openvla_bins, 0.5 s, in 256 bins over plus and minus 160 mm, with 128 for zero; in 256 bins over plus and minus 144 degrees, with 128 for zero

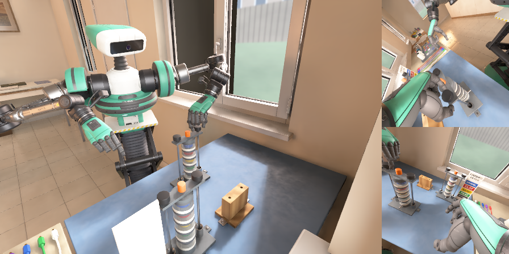R -271 80 710, 29 76 58, 67 26 -69, 49, tips 15 3 124, 15 90 125, 6 44 75, -10 40 66, -22 39 59. L 31 -1 808, 5 91 42, 82 -28 51, 24, tips 15 -20 124, 16 -74 125, 7 -44 74, -10 -40 66, -22 -39 59. Base. Camera 583, -5 -91 -41

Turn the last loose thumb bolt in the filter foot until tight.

128 128 128 128 128 128 129 128 128 128 128 128 128 128 128 128 128 128 128 128 128 128 126 127 128 126 85 109 64 128 128 128 128 128 128 128 128 128 128 128 128 128 127 129 128 128 128
